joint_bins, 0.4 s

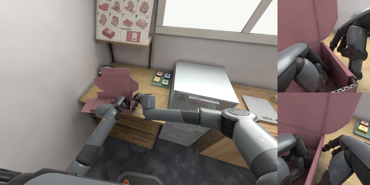R joints 59 31 -88 93 19 -48 113, 571 99 781, -1 42 -91, 100 -3 -2, 64, tips 15 -9 122, 28 98 125, 6 44 75, -13 40 67. L joints -6 13 -15 107 21 -38 25, 566 139 766, 27 -52 -81, -96 -10 -26, 0, tips 24 -43 81, 23 -46 123, 6 -44 75, -13 -40 67. Torso joints 622. Base. Camera 127 10 1377, 68 9 -73, 13 -99 0

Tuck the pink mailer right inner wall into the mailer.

128 128 128 128 128 128 128 161 129 129 129 128 127 128 128 128 128 128 128 128 128 129 128 129 129 128 128 0 128 128 128 128 127 128 128 128 128 128 128 128 128 128 128 128
